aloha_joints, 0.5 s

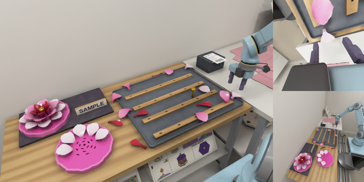R joints 66 40 33 106 -38 56 -119, 414 -318 84, -5 12 -99, 99 -13 -6, 58. Torso joints 530. Base. Camera -27 386 615, 74 -32 -59, -45 -89 -8
[1.157, 0.703, 0.574, 1.854, -0.665, 0.970, -2.068, 0.81, 0.530, 0.000, 0.000, 0.000]

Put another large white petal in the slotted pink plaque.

[1.202, 0.800, 0.565, 1.747, -0.668, 1.046, -2.185, 0.81, 0.530, 0.000, 0.000, 0.000]
